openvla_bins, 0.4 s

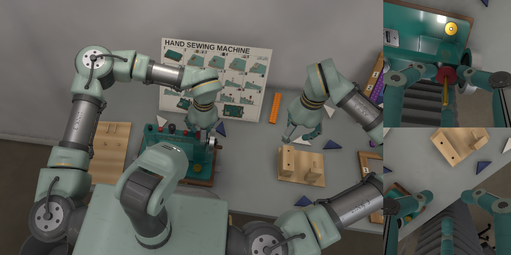R 305 18 912, -1 56 83, 18 81 -55, 46, tips 0 -31 147, 27 15 147, -27 16 146. L 32 18 1004, -1 56 83, 84 -45 32, 33, tips 0 24 146, 22 -12 146, -22 -12 146. Base. Camera 1047, 1 -56 -83

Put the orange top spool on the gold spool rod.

128 128 128 128 128 128 83 128 128 128 128 128 128 128 128 128 129 126 125 128 128 128 70 128 130 128 129 127 128 127 127 128 128 128 128
